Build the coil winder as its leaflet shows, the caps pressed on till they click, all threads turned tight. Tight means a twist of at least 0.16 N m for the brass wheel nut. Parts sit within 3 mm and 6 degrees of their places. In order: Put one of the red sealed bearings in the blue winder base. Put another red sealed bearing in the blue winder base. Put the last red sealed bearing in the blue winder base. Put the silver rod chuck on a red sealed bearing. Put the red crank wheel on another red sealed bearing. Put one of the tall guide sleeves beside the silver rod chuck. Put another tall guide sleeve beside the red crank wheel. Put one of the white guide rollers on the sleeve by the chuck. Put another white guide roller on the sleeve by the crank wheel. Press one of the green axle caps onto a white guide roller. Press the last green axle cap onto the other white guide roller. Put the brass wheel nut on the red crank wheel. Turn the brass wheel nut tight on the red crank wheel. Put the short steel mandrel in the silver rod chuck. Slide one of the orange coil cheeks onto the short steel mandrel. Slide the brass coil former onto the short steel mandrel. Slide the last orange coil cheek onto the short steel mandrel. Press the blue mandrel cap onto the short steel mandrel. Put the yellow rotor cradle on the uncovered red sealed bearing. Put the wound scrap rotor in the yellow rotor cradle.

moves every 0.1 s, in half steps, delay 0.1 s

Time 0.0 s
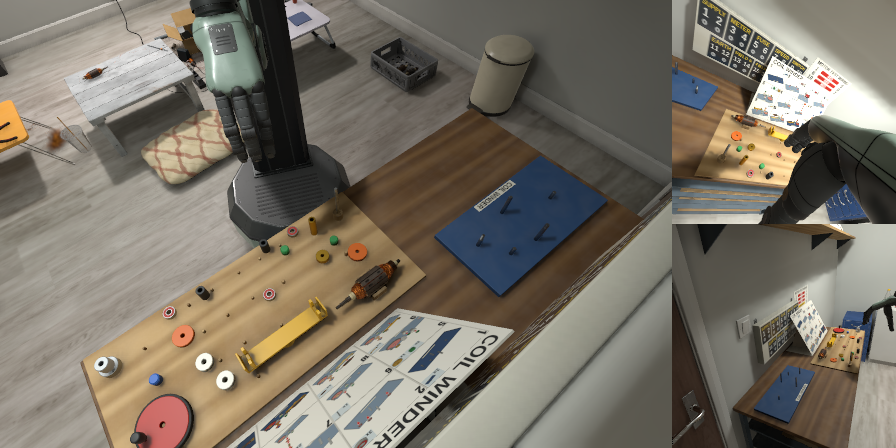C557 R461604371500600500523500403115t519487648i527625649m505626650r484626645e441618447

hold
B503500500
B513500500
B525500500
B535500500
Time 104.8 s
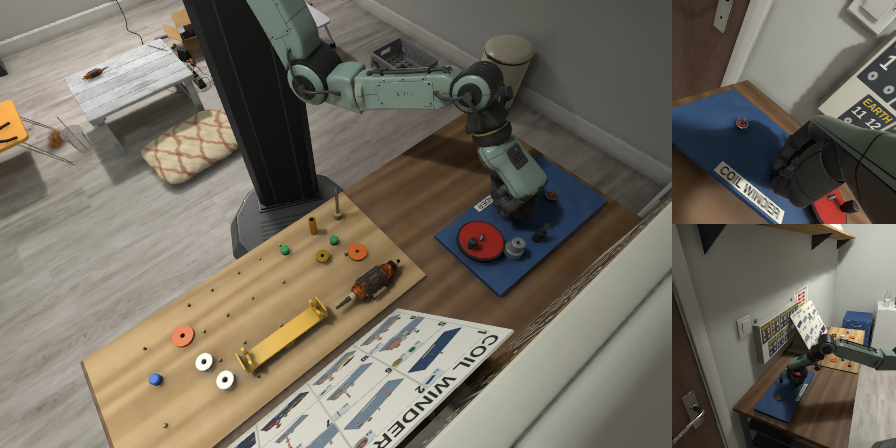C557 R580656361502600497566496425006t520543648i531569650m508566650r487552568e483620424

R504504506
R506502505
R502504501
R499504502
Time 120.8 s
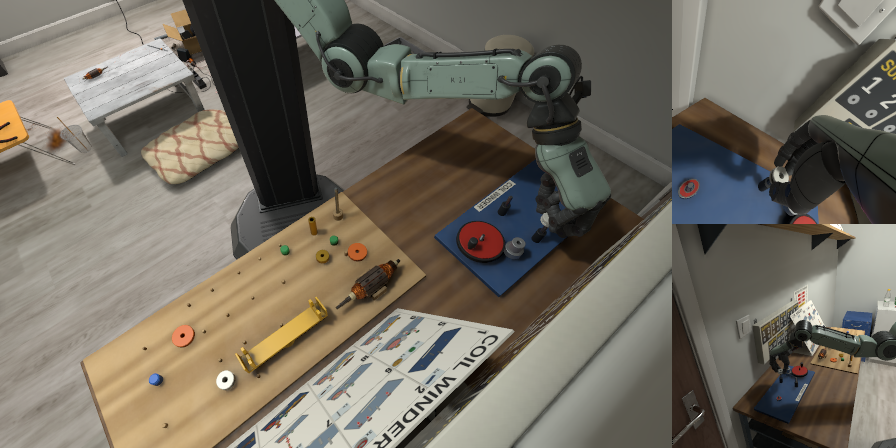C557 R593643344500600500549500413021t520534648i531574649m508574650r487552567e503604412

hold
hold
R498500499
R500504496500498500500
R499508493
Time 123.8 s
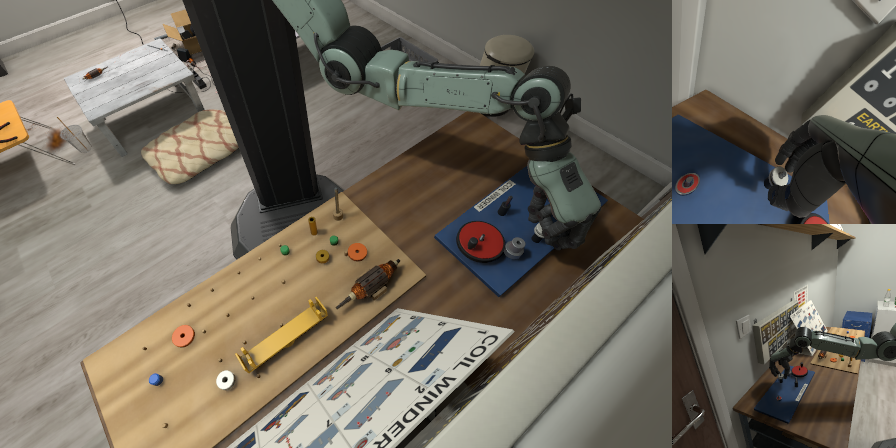C557 R593650343500600500549500413033t520528649i531581650m508581650r487551570e502605412

R476470495500498500500r500499507
R451476488r500500505
R423484481500496500500r500500503
R403490476500494500500
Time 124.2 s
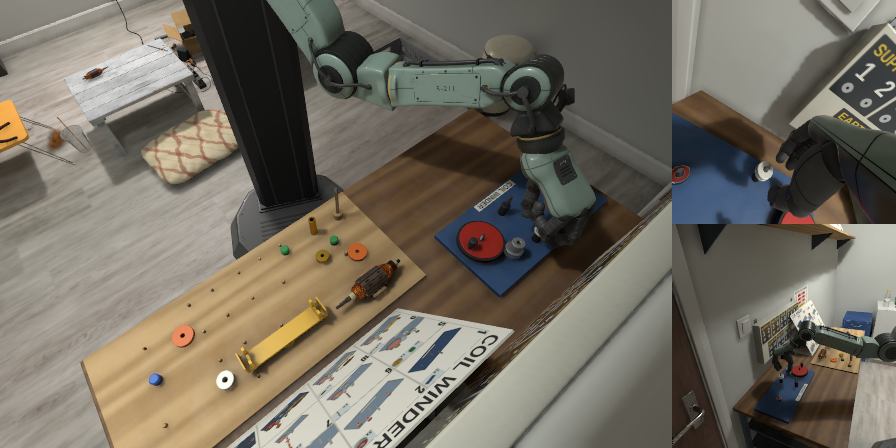C557 R586644341500600499550499414036t520528649i531583650m508584650r487549579e498607412

R396496473502492501500
R396500473502492501500
R394500472501492503500
R395500470501490503500
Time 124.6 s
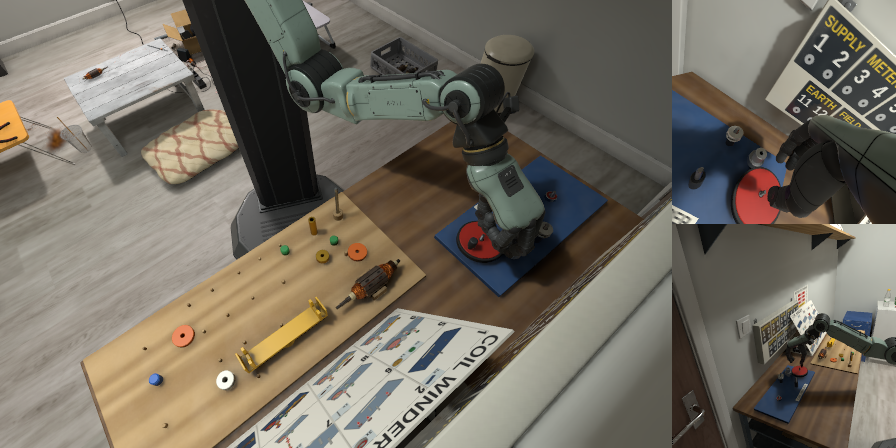C557 R562643336500600499556499417036t520528649i531583650m508584650r487549579e484616413

R396500468500490500500
R395502466500490500500
R397500465502490501500
R398498463501490503500
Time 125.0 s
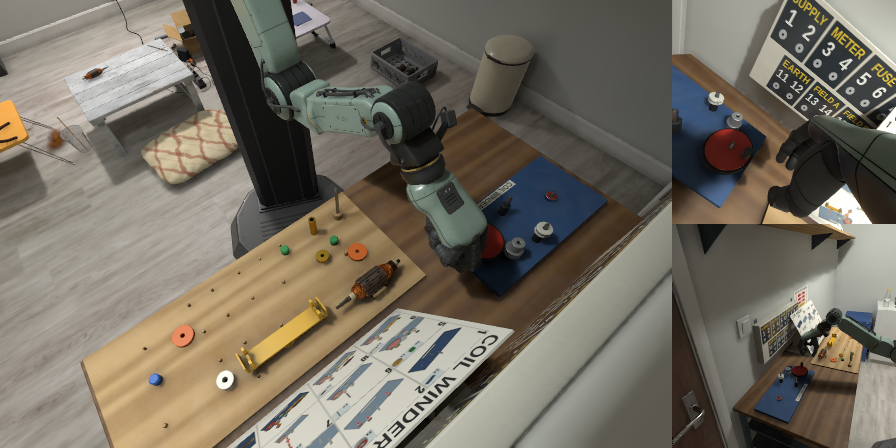C557 R539643329501600499562499422036t520528649i531583650m508584650r487549579e471621413

R399500461501490503500
R400500459502490501500
R401498456500490500500
R401500456499490502500
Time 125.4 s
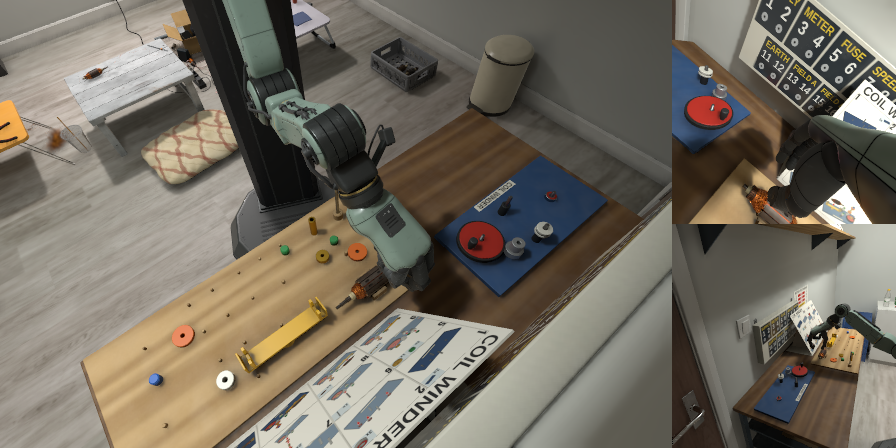C557 R516643320501600500568499427036t520528649i531583650m508584650r487549579e461622410

R402500454501490503500
R405498453502490501500
R404500450500490500500
R405500448500490500500
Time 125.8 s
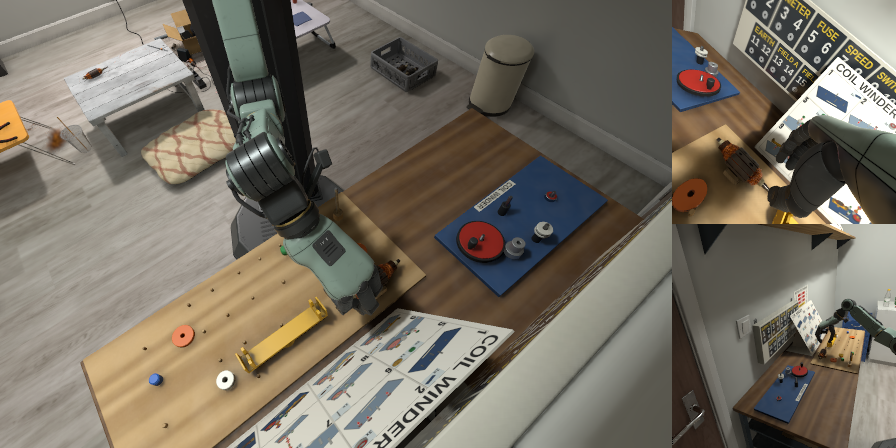C557 R495643310500600500574500433036t520528649i531583650m508584650r487549579e454621404

R406498447500490500500
R407498445499490502500
R409498444499492502500
R410498442500492500500
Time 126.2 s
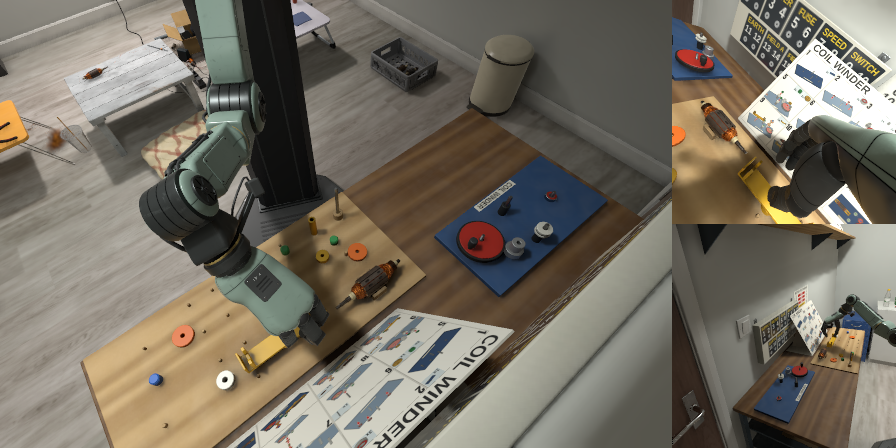C557 R473643297500600500579499439036t520528649i531583650m508584650r487549579e445616394

R411500440500492500500
R413502441499492502500
R419510446499494502500
R431516454499496502500
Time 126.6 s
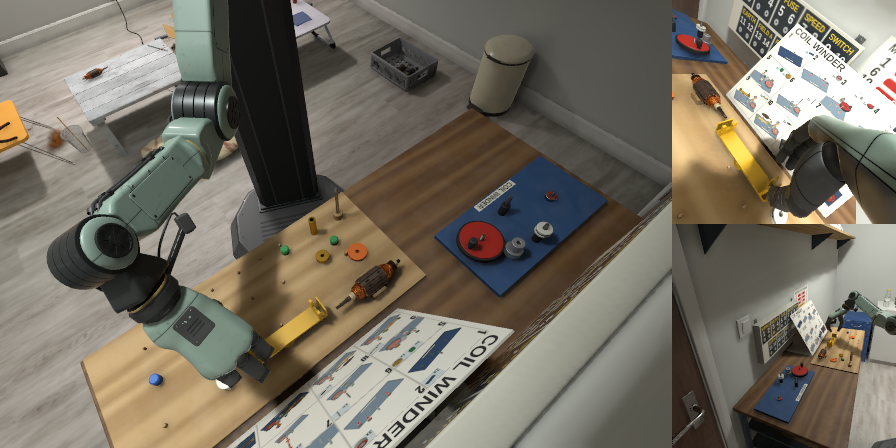C557 R453643284501600500583500445036t520528649i531583650m508584650r487549579e436606381

R452522466499498502500
R474526481
R490518493
hold
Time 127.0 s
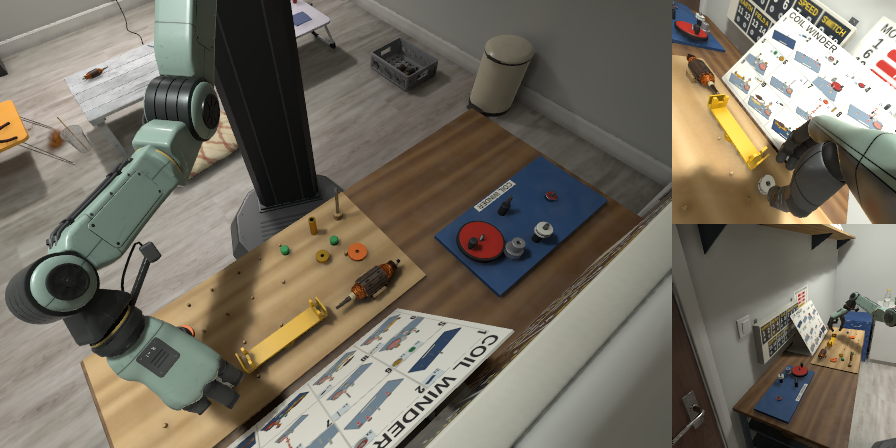C557 R444648278500600501584500446036t520528649i531583650m508584650r487549579e430598374

hold
hold
R500500500
R500512500500498500500
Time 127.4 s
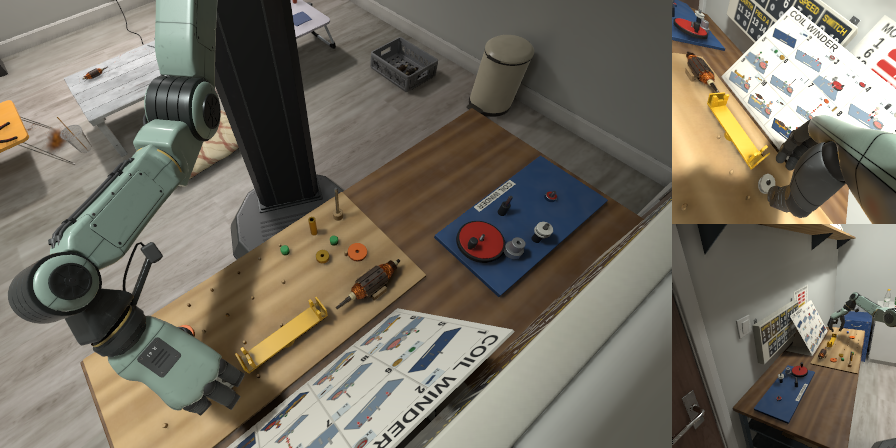C557 R444648278500600500584500446036t520528649i531583650m508584650r487549579e430599374

R499532502
R501540503
R502538501
R500530500
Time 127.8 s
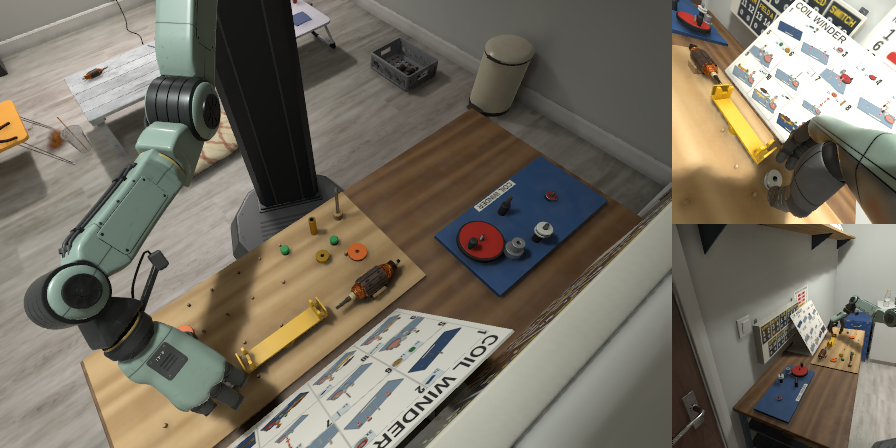C557 R444655278500600500585500447036t520528649i531583650m508584650r487549579e430599375

R500524500
R500514500
hold
hold
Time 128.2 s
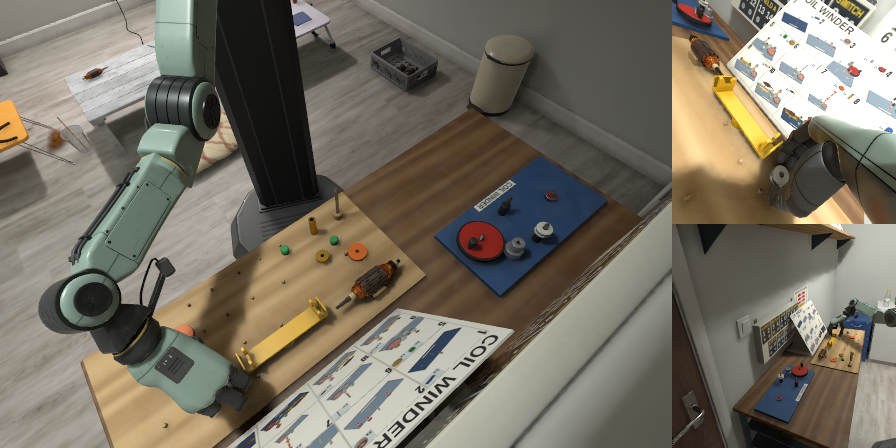C557 R444660278500600500584500447036t520528649i531583650m508584650r487549579e430599375

Rt500502500m501498500
Rt500505500i500496500m501495500
Rt500505500m500495500
Rt500505500i500496500m500495500
Rt500504500i500496500m500495500
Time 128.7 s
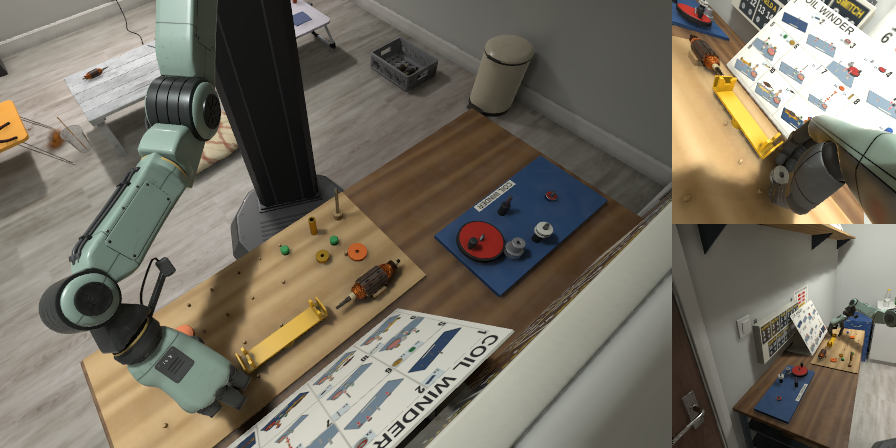C557 R444660278500600500584500447027t520533649i531580650m508579650r487549579e430599375

Rt499504500m500494500
Rt499499500i500496501m500500499
Rt500503499i499500500m500498499
Rt501509498i499499499m500496498r500500499
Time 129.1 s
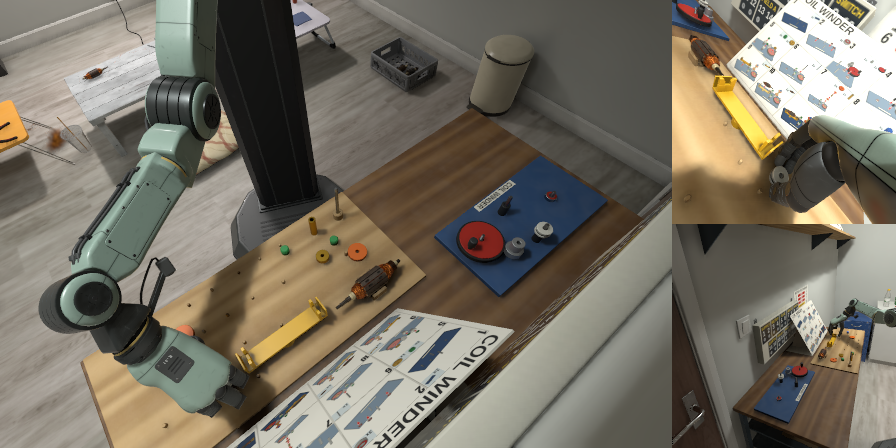C557 R444659278500600500584500447025t519533649i531576650m508577650r487549579e430599375

Rt501514497i499497498m499493498r500500496
R500498500t501510498i500497499m499494498
R500484500i500496499r500500496
R500464500r500500497
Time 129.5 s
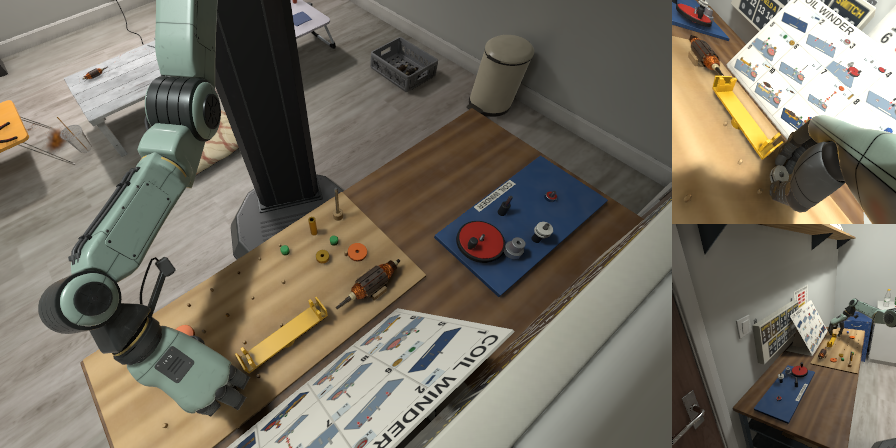C557 R444659278500600500585500447022t520535649i531577650m508576650r487549576e430599375

R502444501r500500497
R506430505r500501497
R529426518t500510497r500501497
R554432532t501511497i499495499m500494498r500501497
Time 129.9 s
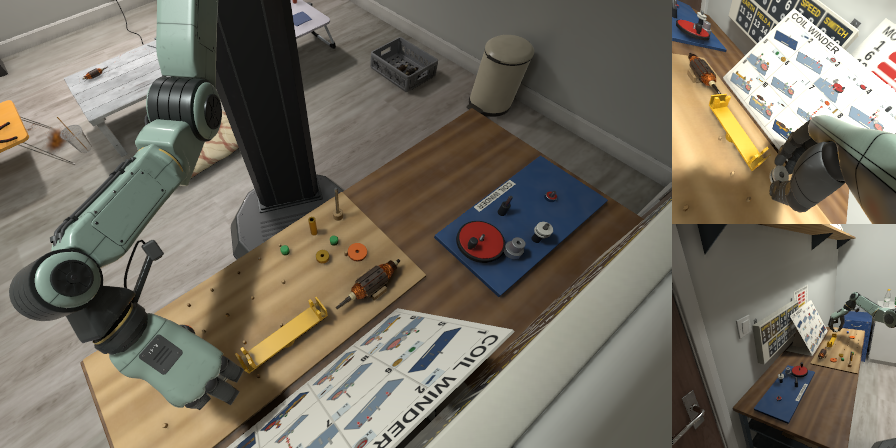C557 R445646279500600499584500446022t520535649i531577650m508576650r487549571e431599375

R574456544t501512497m500493498r500501497
R586478552503502499500
R592494554i499494498r499501498
R592500554m500493497r499501499
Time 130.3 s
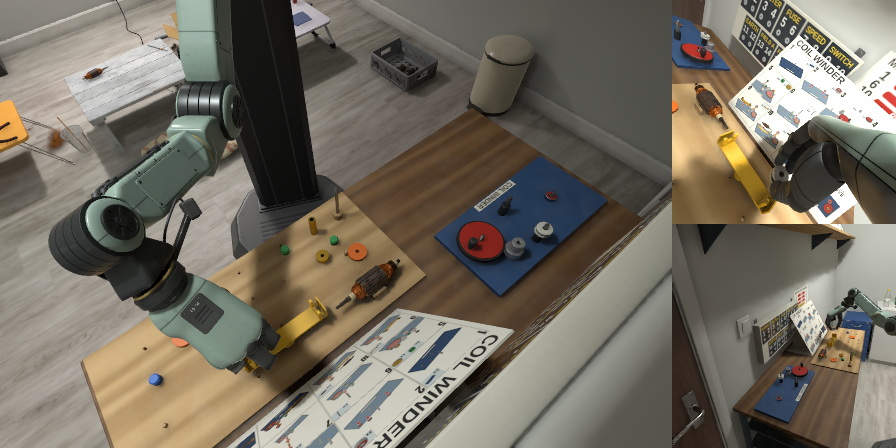C557 R462637289500600500584500446021t520536649i531577650m508576650r487550568e438606382

R591504556500500500500
R591504556500502500500
R591504556
R590502553
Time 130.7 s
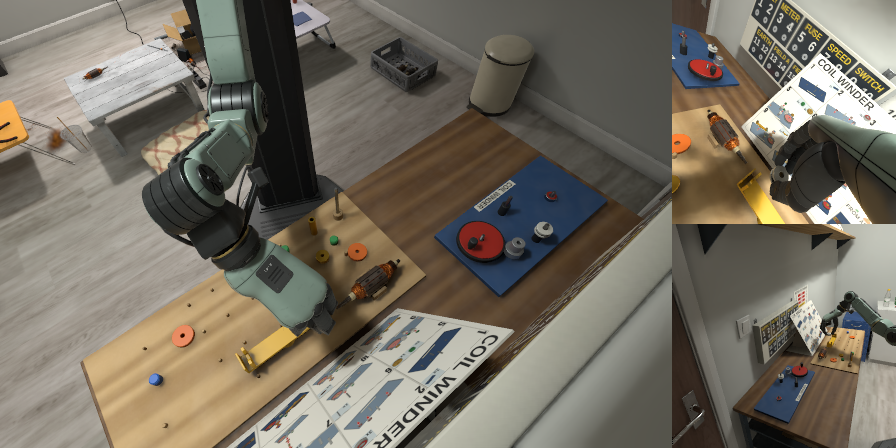C557 R483638302499600499583500445021t520535649i531576649m508576650r486551567e447614392

R590502553501502498500
R590502553
R591502556
R591502556
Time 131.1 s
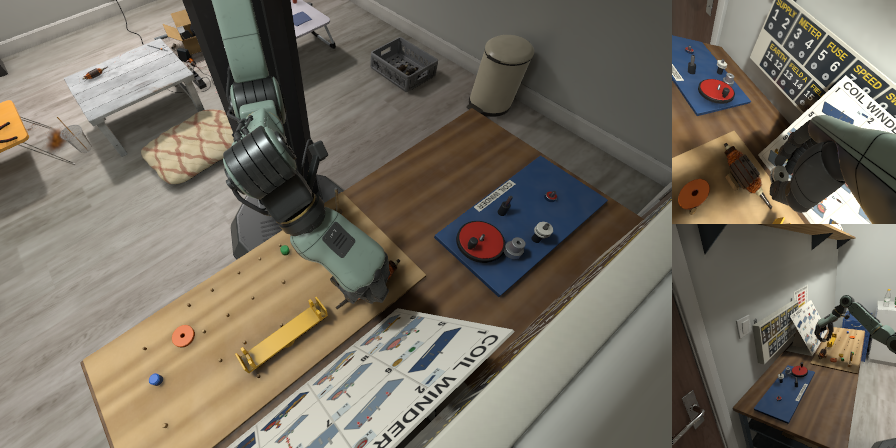C557 R503638314500600499583500444021t520535649i531576649m508576650r486551567e455618400

R589504555500502500500
R589504555
R590502553501502498500
R590502553
